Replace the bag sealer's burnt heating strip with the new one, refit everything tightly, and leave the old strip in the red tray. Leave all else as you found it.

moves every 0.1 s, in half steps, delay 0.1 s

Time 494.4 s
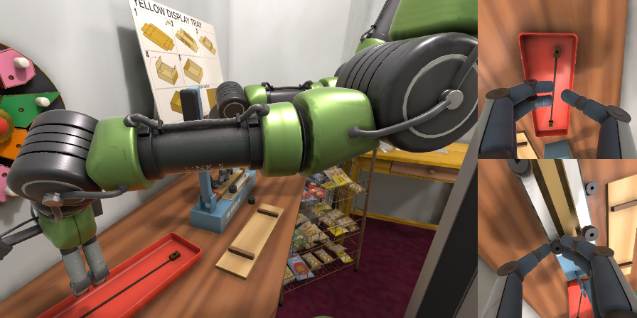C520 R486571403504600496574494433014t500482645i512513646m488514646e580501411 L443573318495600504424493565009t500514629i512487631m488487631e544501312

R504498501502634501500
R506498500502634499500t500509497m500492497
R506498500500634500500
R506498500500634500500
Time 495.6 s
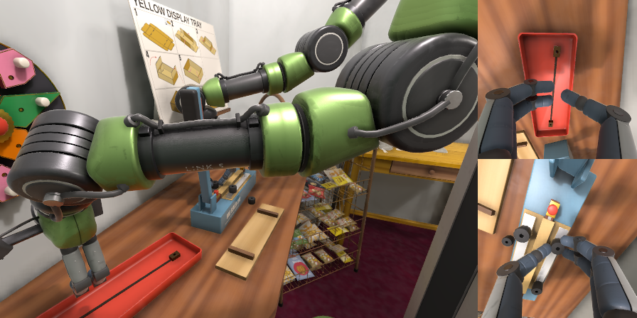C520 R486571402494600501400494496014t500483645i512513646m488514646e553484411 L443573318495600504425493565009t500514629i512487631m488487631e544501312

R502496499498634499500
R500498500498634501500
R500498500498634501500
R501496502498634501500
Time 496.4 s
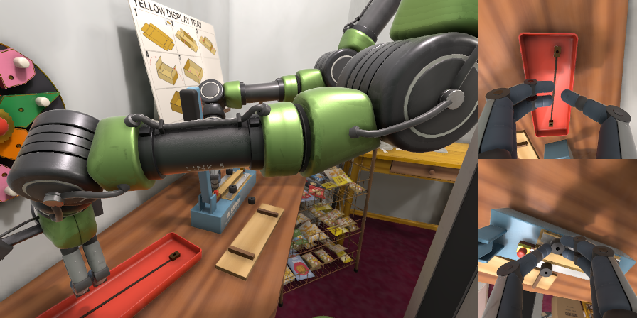C520 R485571402501600506498494600014t500483645i512513646m488514646e569496418 L443573318495600504424493565009t500514629i512487631m488487631e544501312

R503496503501634502500
R503496503501634502500
R503496503499626502500
R501496502499590502500
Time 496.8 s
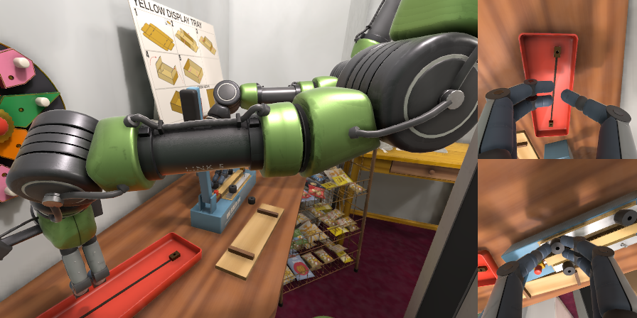C520 R485571403505600504569494572014t500482645i512513646m488514646e581501417 L443573318495600504424493565009t500514629i512487631m488487631e544501312

hold
R502496501501516502500
hold
hold
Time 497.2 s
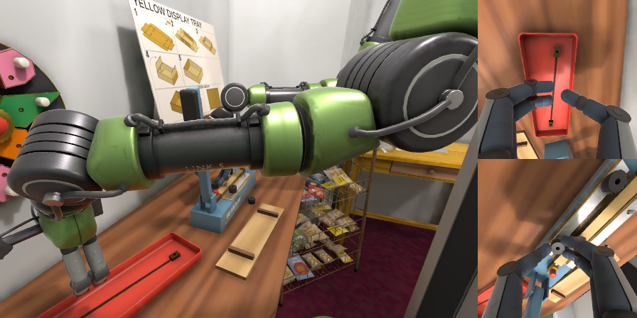C520 R485571403505600501592495540014t500483645i512513646m488514646e584502416 L443573318495600504425493565009t500514629i512487631m488487631e544501312

hold
R502496501502492499500t500505498i500498499m500496498
R502496499502478499500t500499500i500499500m500499500
R504498499500450500500t500498500i500501500m500502500
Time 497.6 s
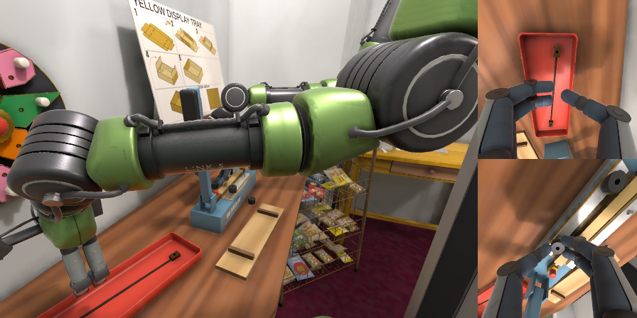C520 R485571403505600502591495541015t500482645i512514646m488514646e585502416 L443573318495600504424493565009t500514629i512487631m488487631e544501312

R504498499500422500500t500497500i500503500m500503500
R504498501500396500500t500497500i500504500m500504500
R504498499500382500500
R504500499498372501500i500502500
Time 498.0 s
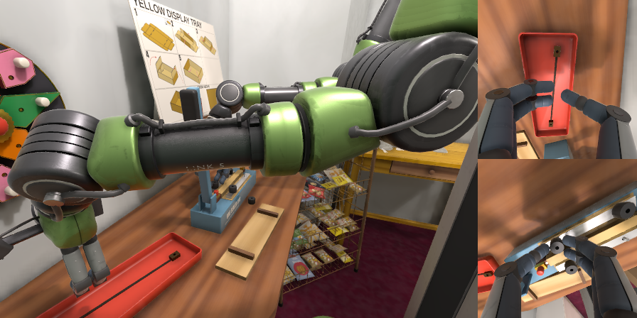C520 R486571403504600505562493578021t500479645i512517646m488518646e581501417 L443573318495600504425493565009t500514629i512487631m488487631e544501312

R502498499498370499500i500502500m500502500
R502498499498368499500i500502500m500502500
R502496499498368499500i500503500m500502500
R504496501498368499500
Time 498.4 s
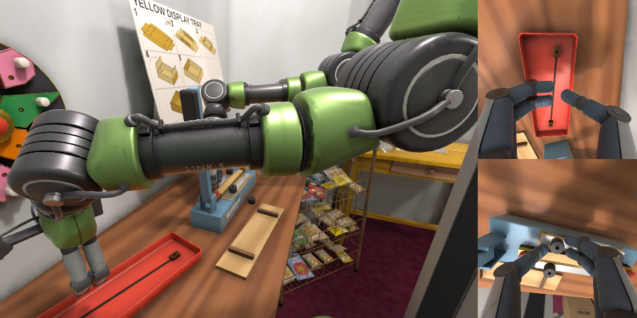C520 R486571403499600506491494599024t500478645i512519646m488520647e571497418 L443573318495600504424493565009t500514629i512487631m488487631e544501312

R504496501499370498500
R504498501499370498500
R504498501499370498500
R504496501499368498500
